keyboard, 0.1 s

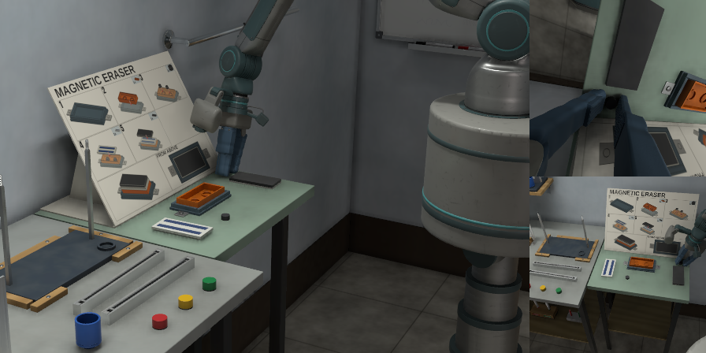R -81 677 1922, -14 95 -27, -44 -30 -85, 21. Camera 691, 1 34 94, 100 -2 0

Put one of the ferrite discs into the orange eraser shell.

-
